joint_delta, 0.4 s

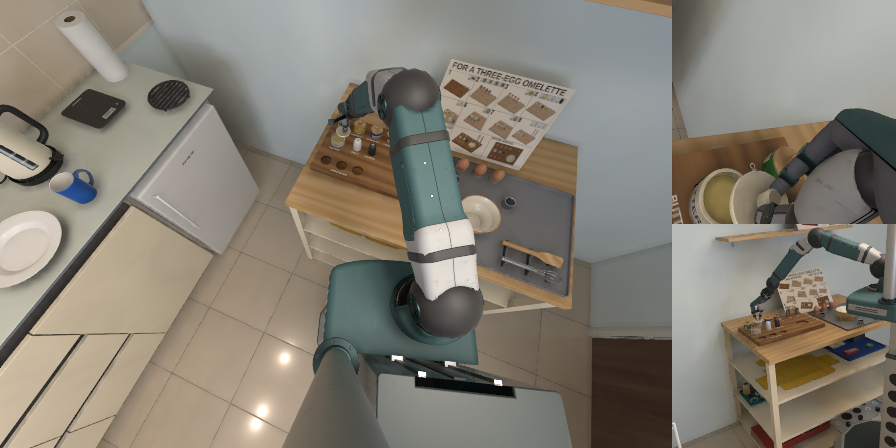R joints -17 61 77 6 0, 721 216 973, 0 0 -100, 96 29 0, 3, tips 16 34 124, 16 59 126, 6 45 63. Torso joints 800. Base. Camera -2 179 1727, 39 4 -92, 10 -100 0

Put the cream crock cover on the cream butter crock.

R485539454507501497t502514496i502487496m500500500 B500500500
